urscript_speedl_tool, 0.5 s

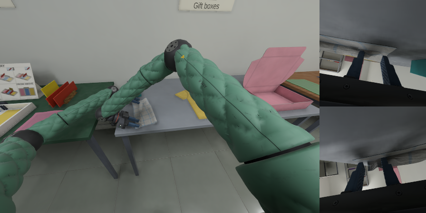R -145 528 480, 84 53 14, -17 0 99, 35. L -180 528 729, 84 53 14, -16 0 99, 35. Base. Camera 547, 0 63 78, 100 0 0

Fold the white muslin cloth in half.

speedl(in_tool([0.010, 0.002, -0.066, 0.00, 0.20, 0.00]), a=5) # right
rq_move(174) # right
speedl(in_tool([0.004, -0.008, -0.061, 0.00, 0.09, 0.00]), a=5) # left
rq_move(173) # left
set_base([0.000, 0.000, 0.000])
